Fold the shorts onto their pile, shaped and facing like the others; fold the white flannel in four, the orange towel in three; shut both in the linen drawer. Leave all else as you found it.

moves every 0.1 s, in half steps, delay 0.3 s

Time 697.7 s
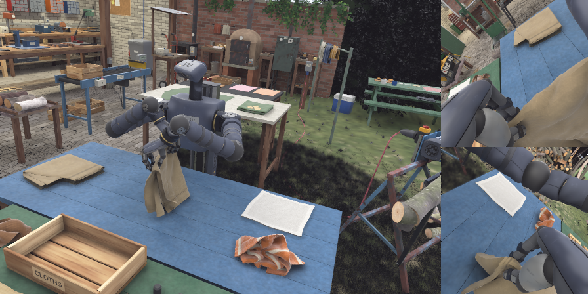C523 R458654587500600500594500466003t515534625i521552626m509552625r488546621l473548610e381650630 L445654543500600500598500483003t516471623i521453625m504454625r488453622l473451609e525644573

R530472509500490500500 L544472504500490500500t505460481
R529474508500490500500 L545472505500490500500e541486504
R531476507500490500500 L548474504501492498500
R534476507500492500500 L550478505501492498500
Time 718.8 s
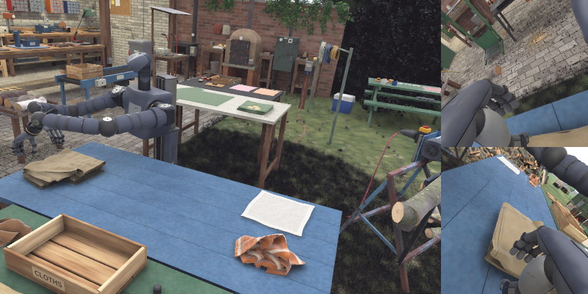C523 R292688664517598492584481449042t515518624i521575626m504575625r488576622l472577609e277671749 L274688622501600499598499483043t515482624i521424625m504425625r488425622l472422609e376645618

R508462510500516503500e493478520 L535462502500490500500
R511464512502516504500e495480518 L542464500501490498500
R512466511503516502500 L546466498501488498500
R515468510503516502500 L551468497500488500500
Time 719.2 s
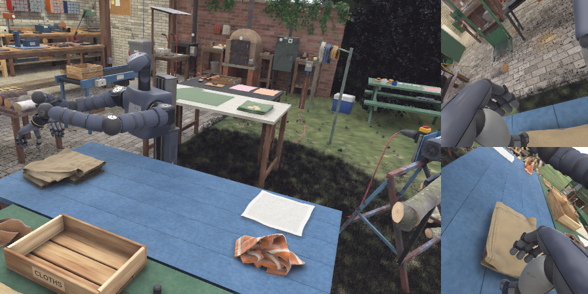C523 R292677666510599495578489438042t515518624i521575626m504575625r488576622l472577609e275665751 L280677623499600500600501492043t515482624i521424625m504425625r488425622l472422609e383640611

R515468513502518504500 L555470494500490500500
R517470514502518504500 L561470493500490500500
R520472514503516502500 L565474494501490498500
R521476515503516502500 L569476492501488498500
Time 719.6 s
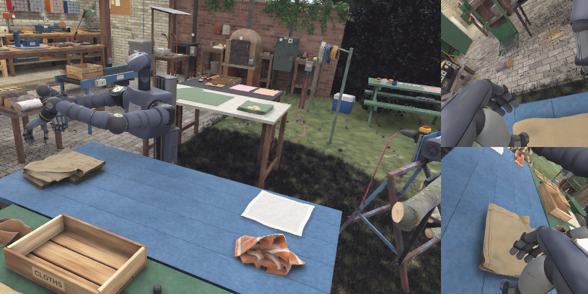C523 R295670668507600496570492429042t515518624i521575626m504575625r488576622l472577609e274661754 L290670623499600500600501500043t515482624i521424625m504425625r488425622l472422609e392635605

R524480514502516504500 L573478490500488500500
R526482515502516504500 L578482489500490500500
R529484515503516502500 L583486489501490498500
R527490514503516502500 L580490490500490497500
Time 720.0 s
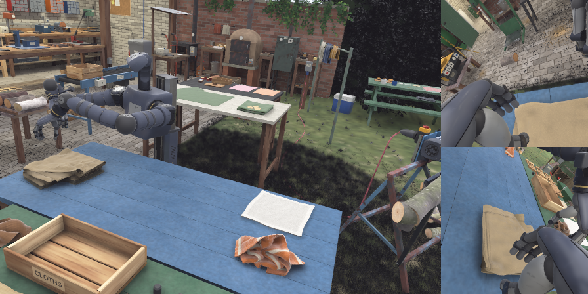C523 R299664671504600497560495420042t515518624i521575626m504575625r488576622l472577609e273657757 L304664621499600500600501508043t515482624i521424625m504425625r488425622l472422609e404633599

R525494513503514502500 L573492490500492497500
R522496510502510504500 L559496492501494498500
R517498507500508503500 L545498495501494498500
R509500504 L525500496
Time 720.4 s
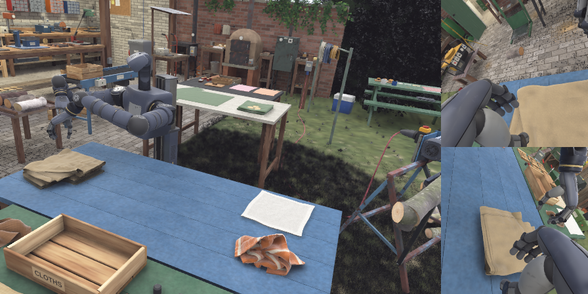C523 R304661675502600499550498414042t515518624i521575626m504575625r488576622l472577609e273655760 L321661619499600500599501516043t515482624i521424625m504425625r488425622l472422609e419632595

hold
L498500499500500500500
hold
L500502500
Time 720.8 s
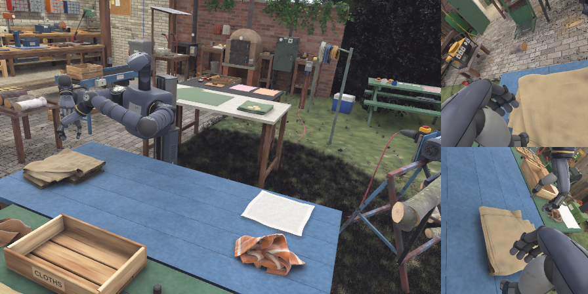C523 R308660676500600499545500411042t515518624i521575626m504575625r488576622l472577609e273654761 L331660617500600500598500521043t515482624i521424625m504425625r488425622l472422609e428632593

L503506500501494498500e502492501
L504510498502488497500
L507514497503482495500
L507520497503476495500
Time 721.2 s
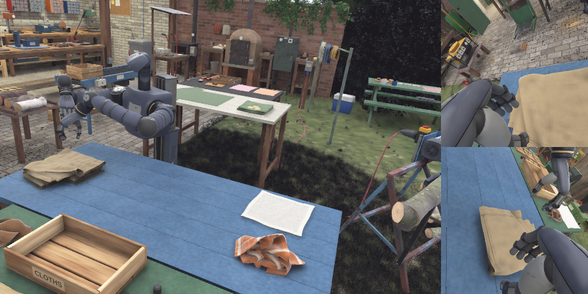C523 R308660676500600499545500411042t515518624i521575626m504575625r488576622l472577609e273654761 L331660617499600500598500521043t515482624i521424625m504425625r488425622l472422609e428632593

L508526496505472493500
L509528494506468492500
L510532492506468492500
L509534494506468492500
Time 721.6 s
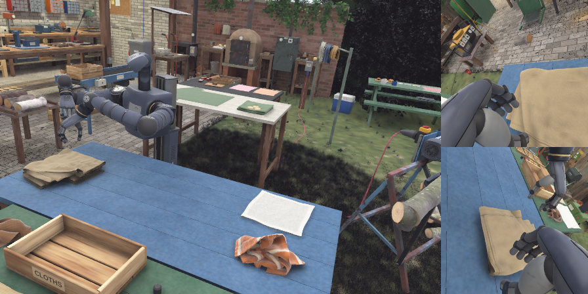C523 R308660676500600499545499411042t515518624i521575626m504575625r488576622l472577609e273654761 L332664617502600503594497533043t515482624i521424625m504425625r488425622l472422609e428631594

L507534493505468493500
L507536493506468492500
L507538493504468491500
L508538491504468491500
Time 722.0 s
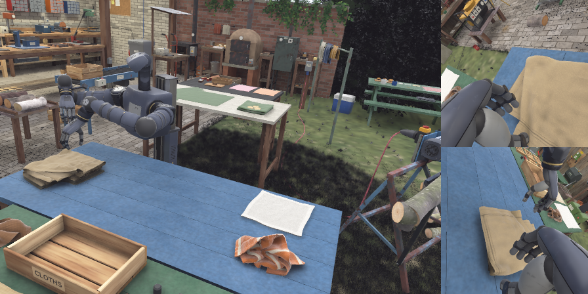C523 R308660676500600499545499411042t515518624i521575626m504575625r488576622l472577609e273654761 L334669616506600508585491552043t515482624i521424625m504425625r488425622l472422609e426632594

L508540491506468492500
L506542492505468493500e487510501
L506542492505470493500e483508503
L505542489505474493500
